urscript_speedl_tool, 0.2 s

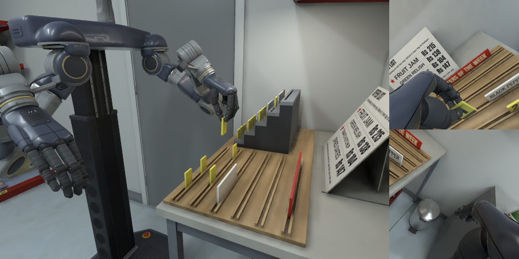R -259 203 382, 0 100 0, 88 0 -47, 96, tips 15 -12 123, 21 106 124, 4 106 125, -13 107 122, -28 104 102. L 90 175 701, 6 100 -4, -87 7 48, 1, tips 15 -39 125, 24 -55 126, 6 -55 126, -10 -42 56, -22 -41 51. Base. Camera 378, -1 29 96, 100 3 0

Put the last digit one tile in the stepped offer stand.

speedl(in_tool([0.000, 0.000, 0.000, 0.00, 0.00, 0.00]), a=5) # right
rq_move(0) # right
set_thumb([0.000, 0.000, 0.000]) # right
set_index([0.000, 0.000, 0.000]) # right
set_middle([0.000, 0.000, 0.000]) # right
set_ring([0.000, 0.000, 0.000]) # right
set_little([0.000, 0.000, 0.000]) # right
speedl(in_tool([-0.229, -0.067, -0.052, 0.00, 0.00, 0.00]), a=5) # left
rq_move(255) # left
set_thumb([0.000, 0.000, 0.000]) # left
set_index([0.000, 0.000, 0.000]) # left
set_middle([0.000, 0.000, 0.000]) # left
set_ring([0.000, 0.000, 0.000]) # left
set_little([0.000, 0.000, 0.000]) # left
set_base([0.000, 0.000, 0.00])
